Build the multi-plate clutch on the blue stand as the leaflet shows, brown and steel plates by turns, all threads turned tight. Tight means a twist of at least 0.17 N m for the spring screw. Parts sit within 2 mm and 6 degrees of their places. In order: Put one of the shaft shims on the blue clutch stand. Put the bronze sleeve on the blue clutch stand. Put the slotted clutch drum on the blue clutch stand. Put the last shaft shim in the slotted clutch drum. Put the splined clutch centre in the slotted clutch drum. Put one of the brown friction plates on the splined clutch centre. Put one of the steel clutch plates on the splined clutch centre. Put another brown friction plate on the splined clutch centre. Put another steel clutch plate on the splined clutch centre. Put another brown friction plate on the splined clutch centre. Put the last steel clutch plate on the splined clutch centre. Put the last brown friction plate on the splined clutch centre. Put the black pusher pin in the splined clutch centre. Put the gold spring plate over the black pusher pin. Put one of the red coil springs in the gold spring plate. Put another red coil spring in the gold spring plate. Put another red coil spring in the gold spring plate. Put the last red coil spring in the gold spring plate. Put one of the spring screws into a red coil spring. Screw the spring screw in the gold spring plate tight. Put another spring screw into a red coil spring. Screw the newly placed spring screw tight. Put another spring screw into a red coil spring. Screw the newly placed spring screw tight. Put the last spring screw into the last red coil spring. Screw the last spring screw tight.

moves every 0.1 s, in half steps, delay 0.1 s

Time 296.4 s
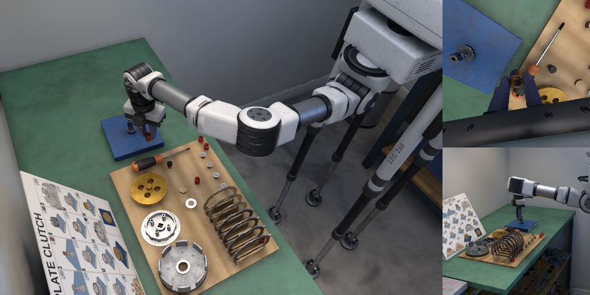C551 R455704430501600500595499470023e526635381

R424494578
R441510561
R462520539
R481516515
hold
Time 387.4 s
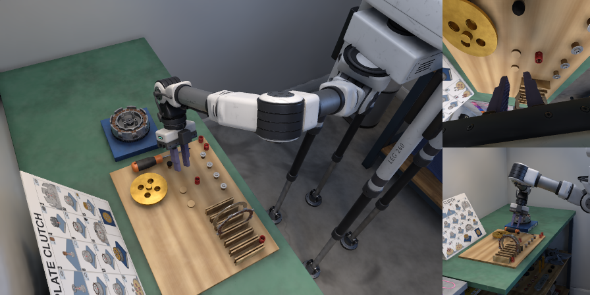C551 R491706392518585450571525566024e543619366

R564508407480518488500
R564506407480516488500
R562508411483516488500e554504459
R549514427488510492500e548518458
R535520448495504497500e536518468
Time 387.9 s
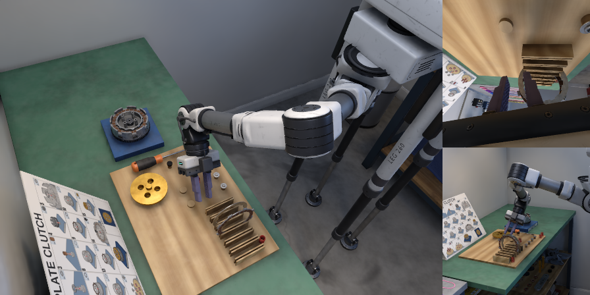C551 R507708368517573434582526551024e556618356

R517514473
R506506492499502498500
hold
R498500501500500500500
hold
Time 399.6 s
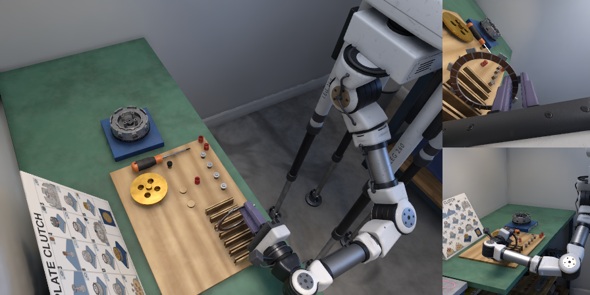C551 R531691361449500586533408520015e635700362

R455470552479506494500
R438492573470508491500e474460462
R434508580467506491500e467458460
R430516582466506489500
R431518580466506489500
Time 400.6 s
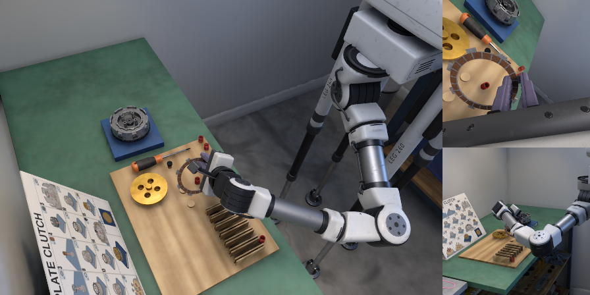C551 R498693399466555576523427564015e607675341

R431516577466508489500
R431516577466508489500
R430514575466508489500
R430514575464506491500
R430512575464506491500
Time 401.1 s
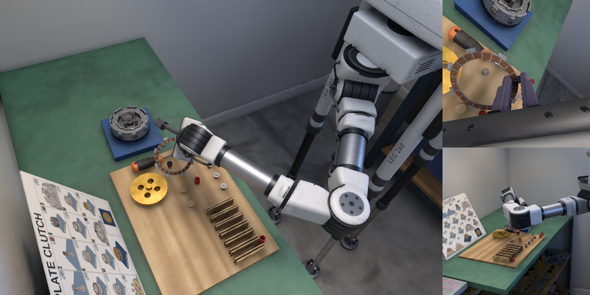C551 R480697420478579557522447582015e573654342

R430512575464508491500
R430512572467508491500
R430512572467506491500
R430512572464506491500
R429510574464508491500
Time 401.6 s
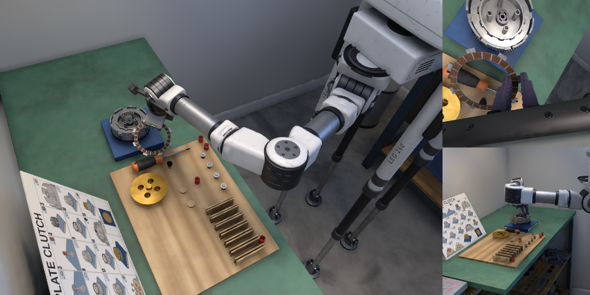C551 R462700439489594531524472593015e539638364

R429510574466508489500
R430510572466508489500
R433510570467508491500
R449516554475506495500
R468524534482504497500
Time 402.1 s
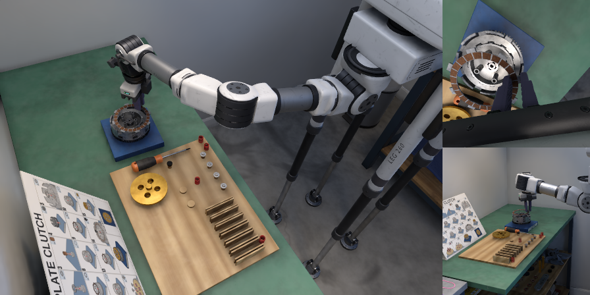C551 R445702457499600504530497595015e518635400

R484520513
hold
hold
R502500499
R502502499
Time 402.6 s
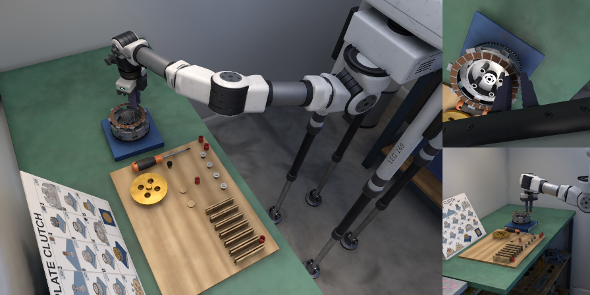C551 R443705459499600500530500595015e516637405

R503510497
R503518497502500499500
R503522497
R502518499500500500510
R502510499500500500505
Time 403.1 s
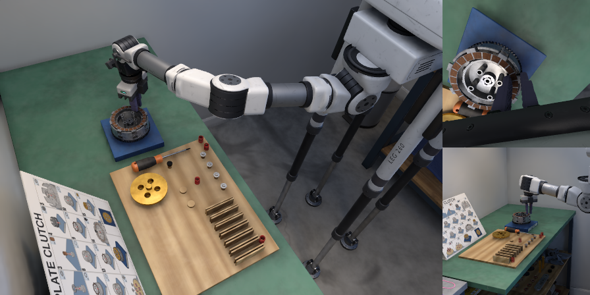C551 R444709458500600500530500595015e516639404

R500504500
hold
hold
hold
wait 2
R500488500
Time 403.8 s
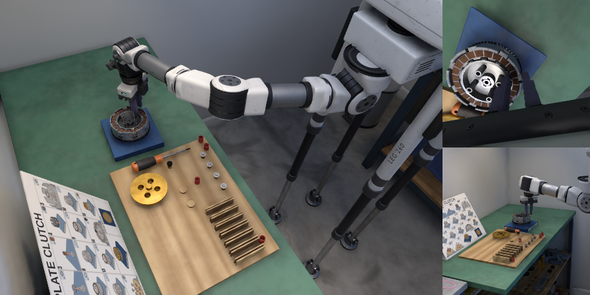C551 R444709458500600500530500595020e516639404

R503476495500502500510
R521470472500514500500
R538474446500526500500
R552484421500536500500
R560498412500542500500
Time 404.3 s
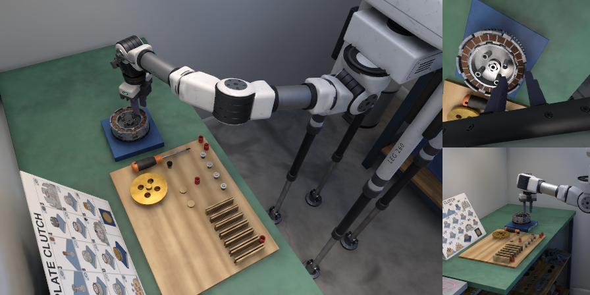C551 R451703449499600500545500589030e521634392

R563512410500544500500
R562522411500544500500
R560530412499542498500
R560536412499542498500
R558542416499540498500
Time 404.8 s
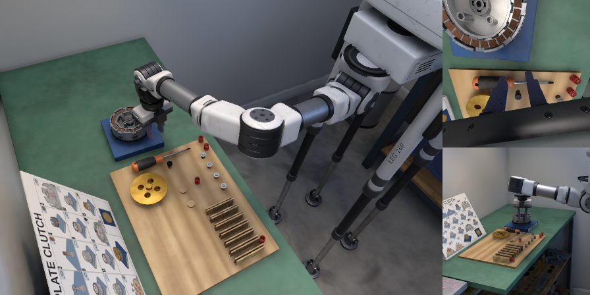C551 R466709426499600500576501565030e535634368

R554546420500538500500
R542546440500530500500
R527538460500520500500
R512522483
R505510493500502497500
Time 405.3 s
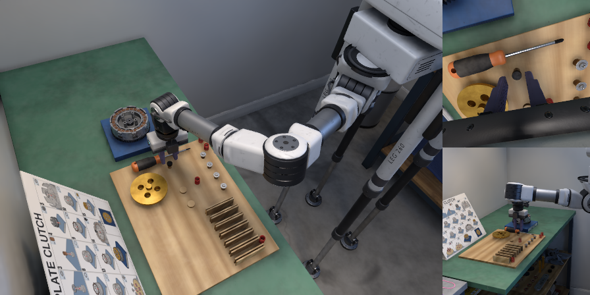C551 R475719412499600500589501546030e546638358

R500502500
hold
hold
hold
R500514503
R498526504498500501469
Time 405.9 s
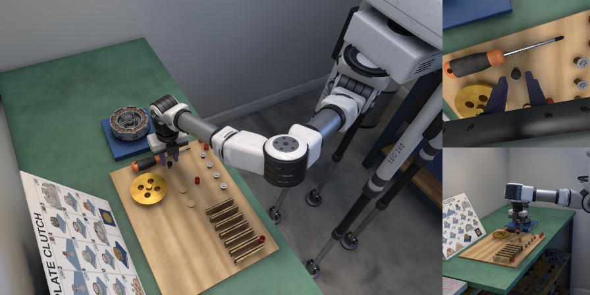C551 R475720412500600500589500547030e545639358

R500524503
hold
hold
hold
hold
hold
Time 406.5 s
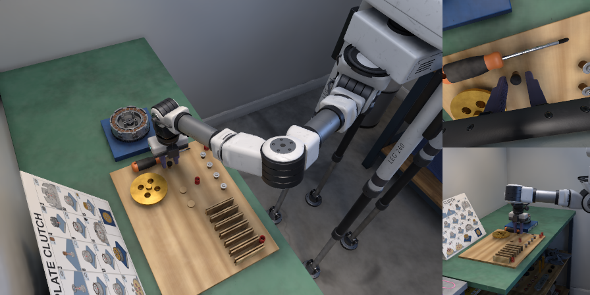C551 R475723412499600500589501546030e545640358

hold
hold
hold
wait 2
R500478500
R497456503
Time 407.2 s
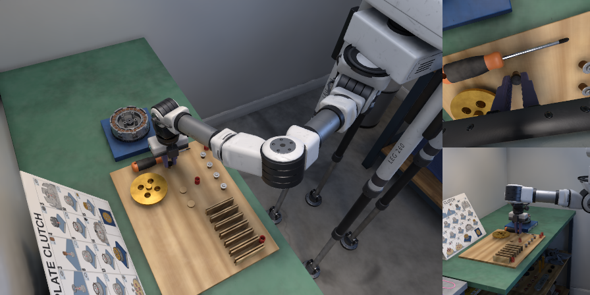C551 R475723412499600500589501546016e545639358

R488434510
R473428524
R452438542
R436456557
R428466567
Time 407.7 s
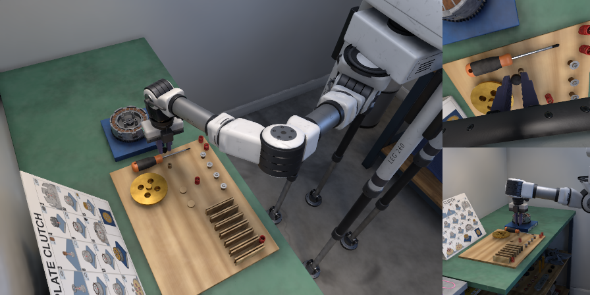C551 R468707419500600500589500547016e538633366

R426468568
R425470569
R425474569
R425484569
R428496567
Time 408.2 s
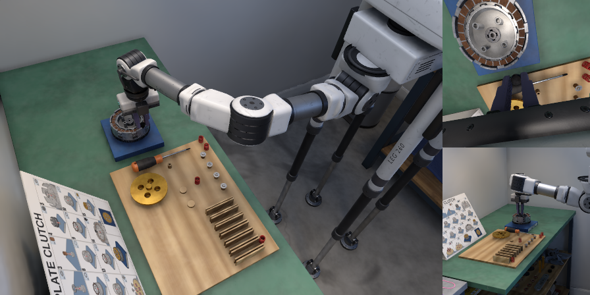C551 R449700436500600500589500546016e523634388

R445512550
R466522531
R484518513
hold
hold
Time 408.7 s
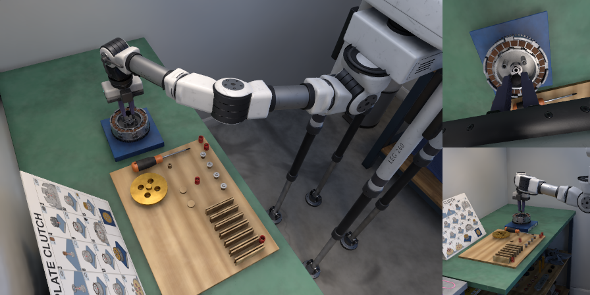C551 R439702446500600500589500547016e517637399

R500500500
hold
R500502500
R502504499
R502508499
R500510500
R500512500
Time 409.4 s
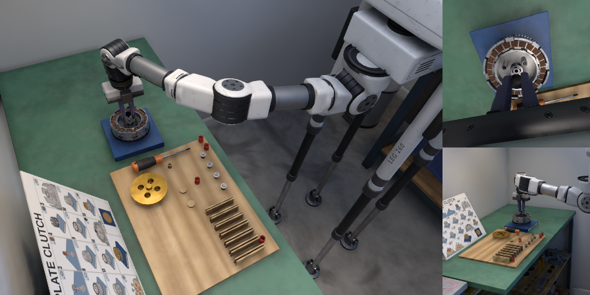C551 R440703446500600500589500546016e517638399

R500512500
R500512500
R500512500
R500512500
R500512500
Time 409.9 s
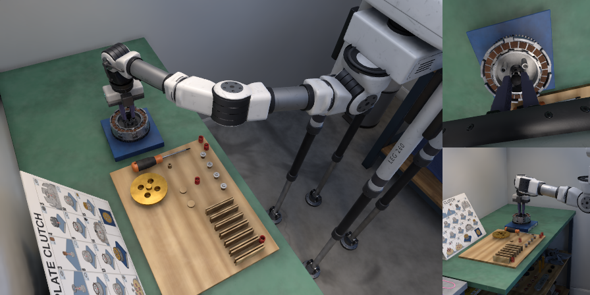C551 R440706446500600500589500546016e517639399

R500510500
R500512500
R500512500
R500512500500500500510
hold
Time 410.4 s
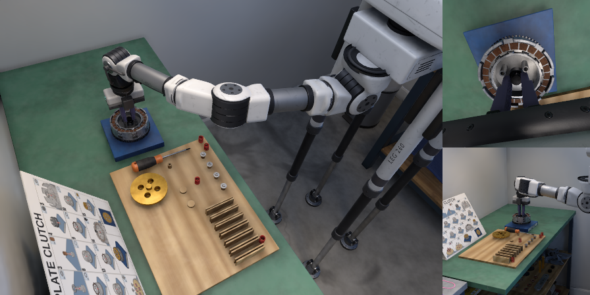C551 R439709446500600500589500546016e517641399

hold
R500500500
hold
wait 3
R500484500
R502470493500500500507
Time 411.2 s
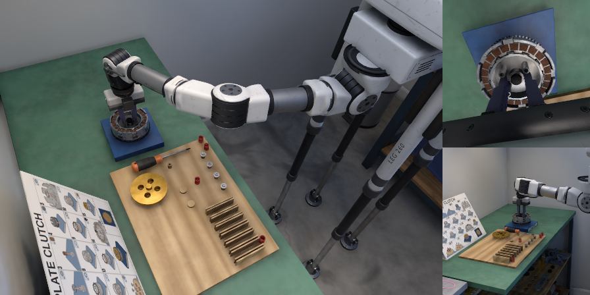C551 R440710446500600500589500546026e517641399

R515462465500496500500
R528468430500492500500
R535482404500488500500
R541500395500486500500
R542520393500486497500
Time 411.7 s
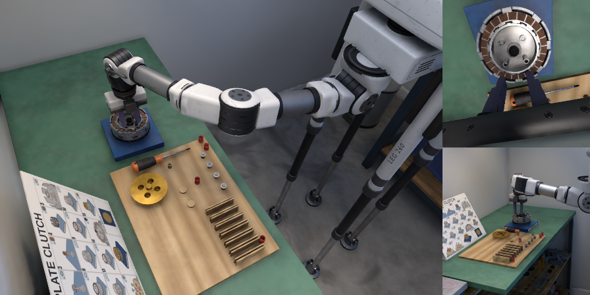C551 R445703431499600500586501552033e525636383

R542532396500486497500
R540540397502486499500
R540538397500486500500
R542532396500486500500
R539526399500486500500
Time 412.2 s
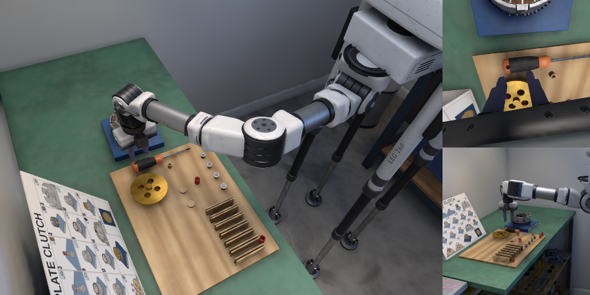C551 R456712404500600500578500562033e539638364

R531526418500490500500
R523526445499494498500
R513516474499496498500
R504506489
hold
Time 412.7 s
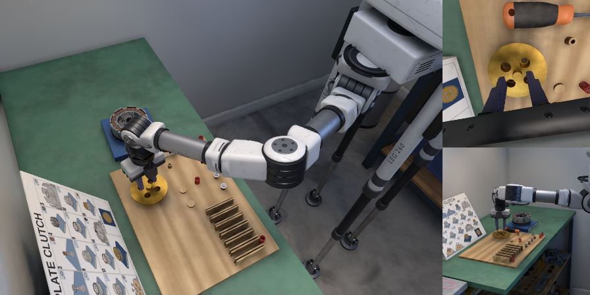C551 R462717388500600500574500568033e545640358

hold
R500508503
R503518503
R503526503
R501524502503500500500
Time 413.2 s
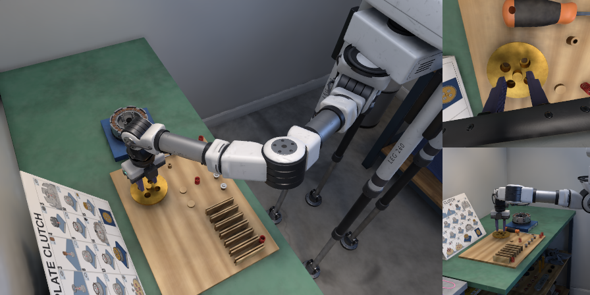C551 R462719389500600500574500568033e545641358

R501516502
R500506500
hold
R500500500500500500466
hold
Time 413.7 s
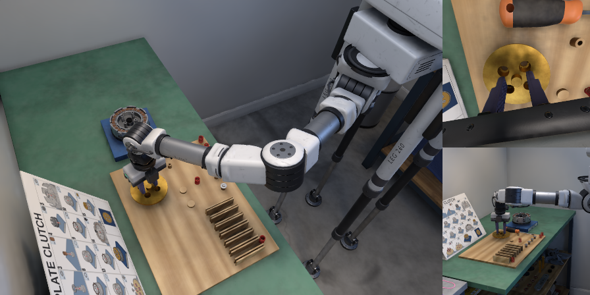C551 R462722389500600501574499568033e545643358

hold
hold
hold
hold
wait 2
R500474500500502500500
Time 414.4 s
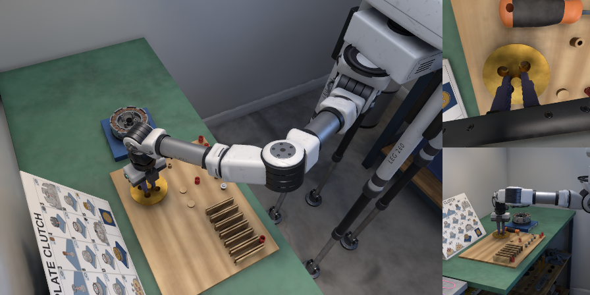C551 R462722389500600501574499568017e545643358

R498448501498504501500
R493424513498510501500
R488416533499514498500
R477426560499514498500
R466444582500510500500
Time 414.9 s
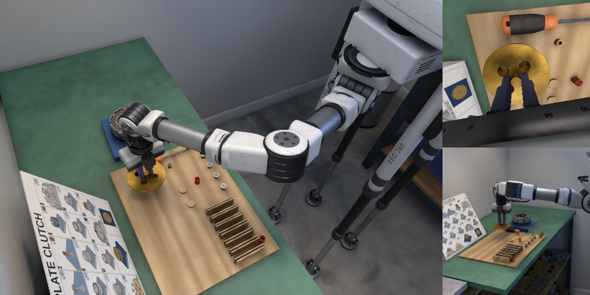C551 R460705395500600500579500561017e543634361

R461458594500506500500
R460462597500506500500
R463466597500508500500
R462468598501508502500
R460474597500510500500
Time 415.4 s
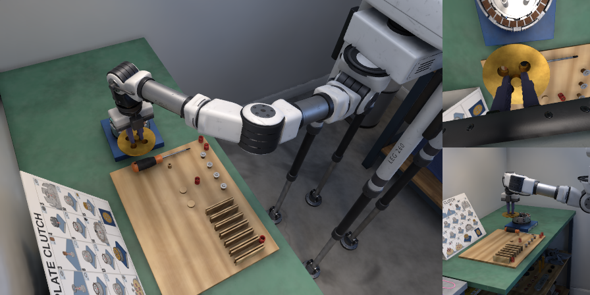C551 R450696420500600500583500556017e530631377

R460484600500512500500
R460504600500514500500
R462522593501512502500
R472532570501510502500
R481532544
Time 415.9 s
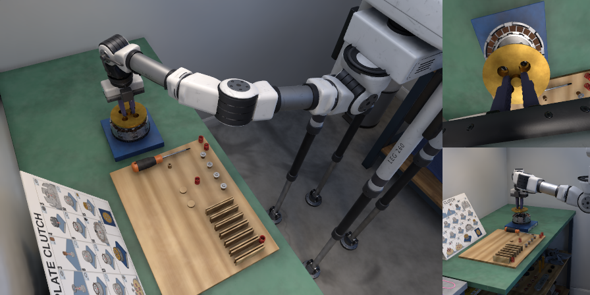C551 R441698444501600501588499547017e518635397

R492522519
hold
hold
hold
R500500500500502500500
R499500498500506500500
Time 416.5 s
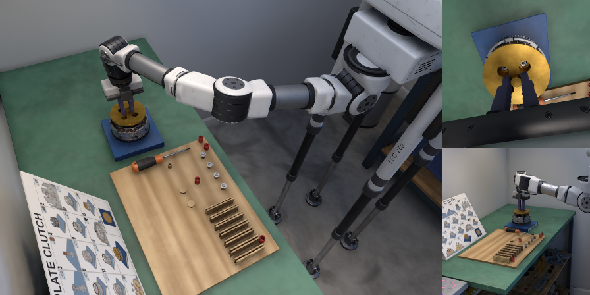C551 R440700446500600501589500546017e517637400

R499504498
R502506499
R502510499
R500510500
R500512500
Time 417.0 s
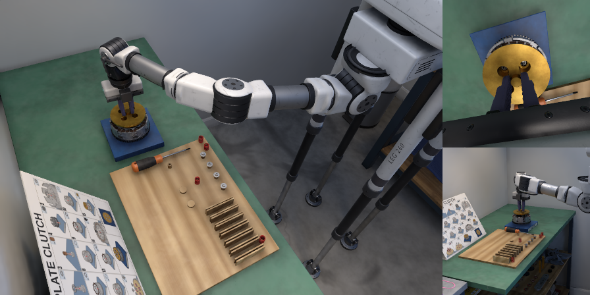C551 R440702446500600501590500544017e517638399

R500510500
R500510500
R500510500
R500510500
R500510500
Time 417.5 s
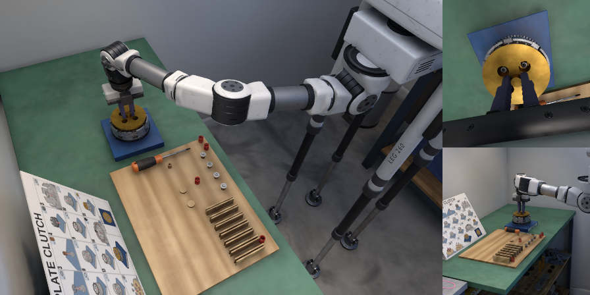C551 R439705446500600501590499544017e517639399

R500510500
R500510500
R500508500500500500513
hold
hold
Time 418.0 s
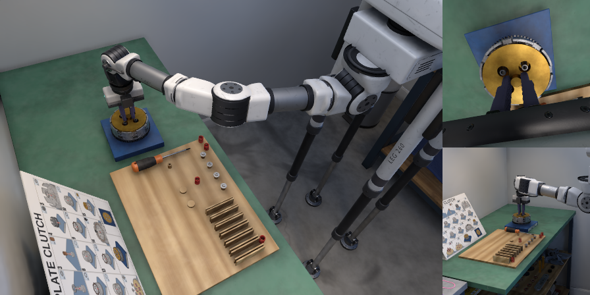C551 R439708446500600501590500544017e517640399

hold
hold
hold
hold
hold
R510482500500504500500
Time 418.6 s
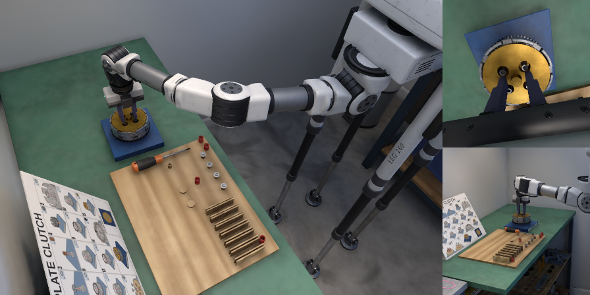C551 R439708446500600501590500544030e517640399

R526468500500508500500
R559470496500518500497
R589488492499526498500
R605508489499530498500
R607520492500532500500
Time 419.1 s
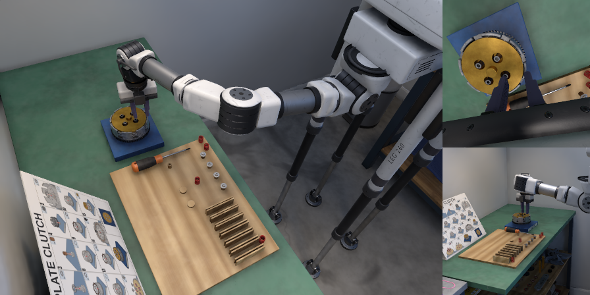C551 R455703445500600500596500528027e524634386

R606532494502532499500
R603538493500530497500
R603542491500530497500
R605540492499530498500
R605534492500530500500
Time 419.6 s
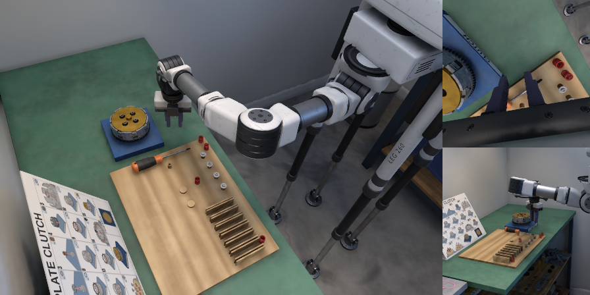C551 R482713443500600500600500501027e534635370

R600528493502530499500
R577526494500524497500
R552524497499516498500
R524516498
hold
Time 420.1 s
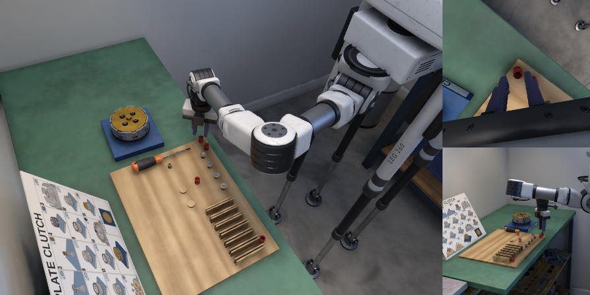C551 R499719442499600499598500483027e539636364

R500502500502500499500
hold
hold
R499506498
R499514498
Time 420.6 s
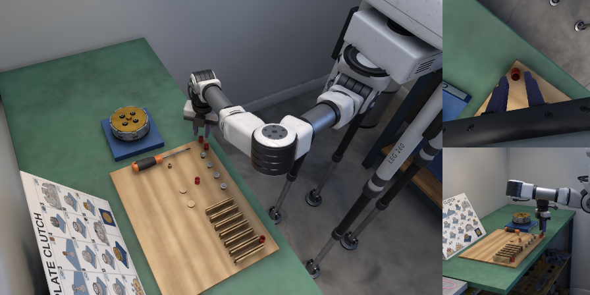C551 R499719441500600500598500483027e540637364

R499520498
R497520500
R498512501
hold
hold
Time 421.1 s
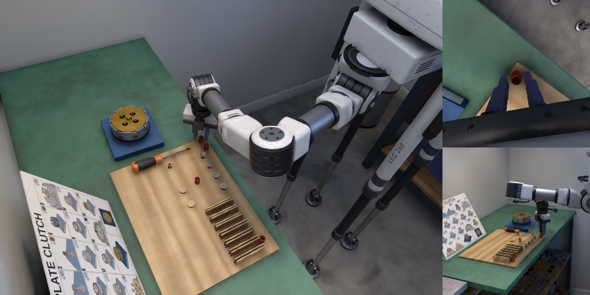C551 R499723441500600500598500483027e539638364

R502500499500500500473
hold
hold
hold
hold
hold
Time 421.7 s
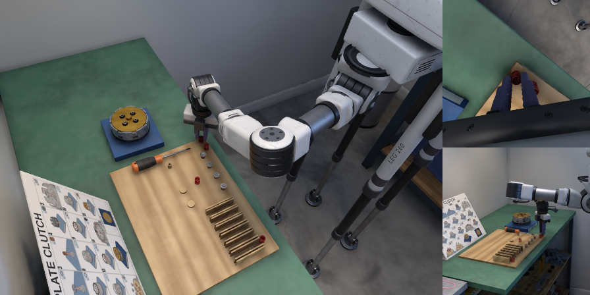C551 R499723441500600500598500483016e539638364

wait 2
R487480500
R469462500500502500500
R435454499500504500500
R408456498500506500500
R395452498498506501500
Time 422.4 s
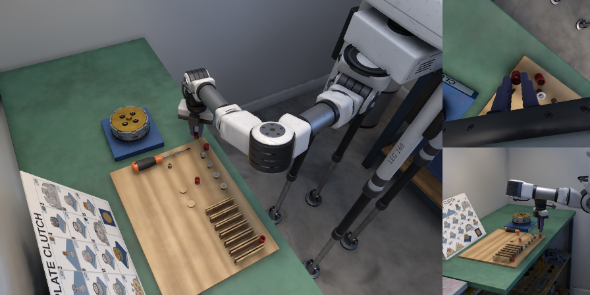C551 R490716441500600500598500481016e536636367

R398444498498506501500
R401434498498506501500
R402432497500506500500
R401438498500506500500
R398450498498506501500
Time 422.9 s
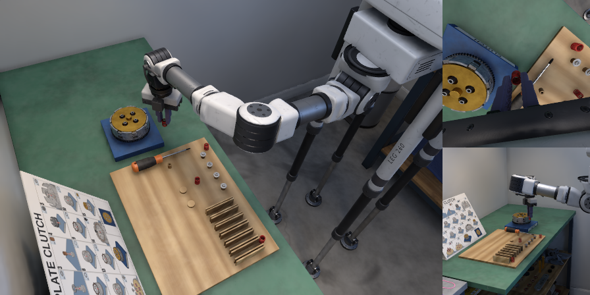C551 R464700441501600500597499475016e528632379

R391476499500506503500
R391504499500506503500
R413526498498506501500
R442532498
R470524498
